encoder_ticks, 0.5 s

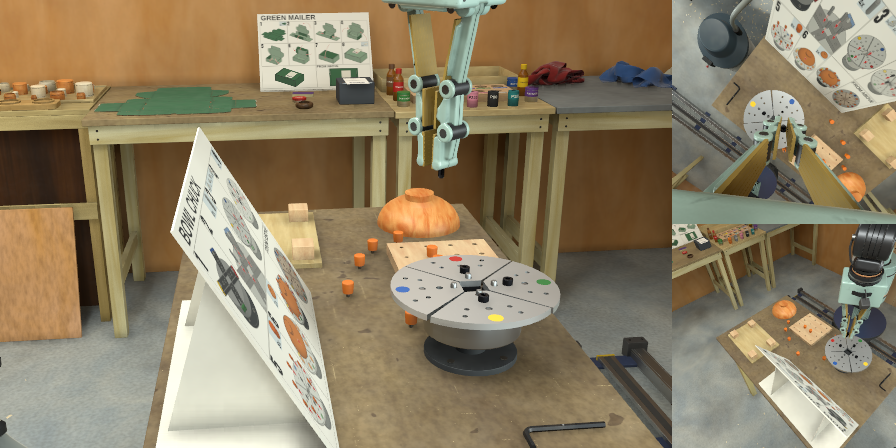R joints -23 43 63 0 75 -11, 897 362 277, -1 -1 -100, 55 -83 0, 10. Torso joints 30. Base. Camera 1117 1251 507, -11 -94 -34, -99 11 -1
1789,2540,2761,2044,2897,1928,10,30,0,0,2048

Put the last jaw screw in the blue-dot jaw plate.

1787,2571,2859,2047,2762,1817,0,30,0,0,2048
